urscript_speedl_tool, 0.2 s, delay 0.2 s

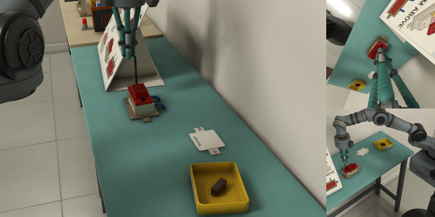R -108 394 1033, -3 100 -1, -10 1 99, 10. Base. Camera 550, -1 49 87, 100 2 0

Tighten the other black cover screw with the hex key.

speedl(in_tool([0.000, 0.000, 0.002, 0.00, 0.00, 0.00]), a=5)
rq_move(254)
set_base([0.000, 0.000, 0.00])
